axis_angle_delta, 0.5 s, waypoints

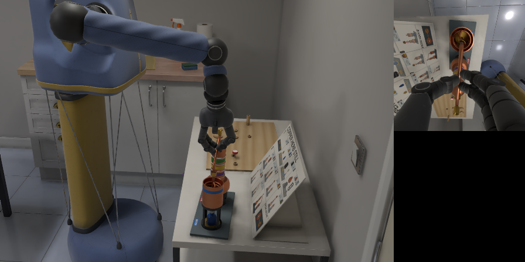R 738 -546 290, -4 28 -96, -99 -17 -1, 0, tips 0 -10 175, 15 10 177, -15 8 176. Base. Camera 1087 -1845 994, -28 86 -43, 95 32 2

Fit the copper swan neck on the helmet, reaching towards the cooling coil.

position: 0.1 -0.2 0.4; rotation: -0.58 0.81 -0.10 0.6; thumb: 0.0 0.3 0.0; index: 0.0 -0.2 -0.1; middle: 0.0 -0.4 0.0
base: 0.0 0.0 0.0
